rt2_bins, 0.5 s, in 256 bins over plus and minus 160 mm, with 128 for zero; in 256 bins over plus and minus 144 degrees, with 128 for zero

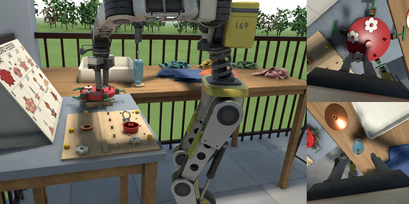R 368 -258 1047, 0 0 -100, 0 -100 0, 76. L 459 93 892, 0 0 -100, -39 -92 0, 32. Base. Camera 157 1058 1163, 9 -94 -32, -99 -10 3

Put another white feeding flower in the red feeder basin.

0 128 128 128 128 128 128 79 128 128 111 128 128 128 254 128 128 128
